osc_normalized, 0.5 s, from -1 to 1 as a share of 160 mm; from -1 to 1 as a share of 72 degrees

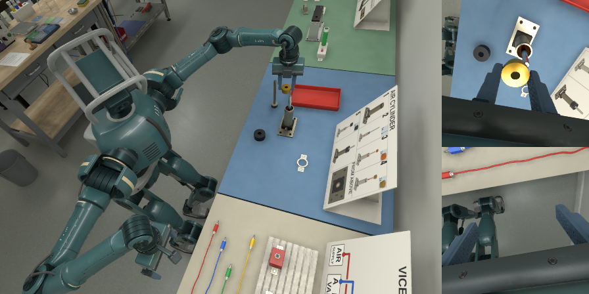R 304 -373 1045, 0 0 -100, 0 -100 0, 110. L 546 331 1105, -1 -1 -100, 100 8 -1, 37. Base. Camera 630 -493 1844, -28 53 -80, 95 29 -14

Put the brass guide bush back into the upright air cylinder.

[0.000, 0.000, 0.000, 0.000, 0.000, 0.000, -1.00, 0.070, -0.008, -0.087, -0.004, 0.002, 0.026, 1.00, 0.000, 0.000, 0.000]
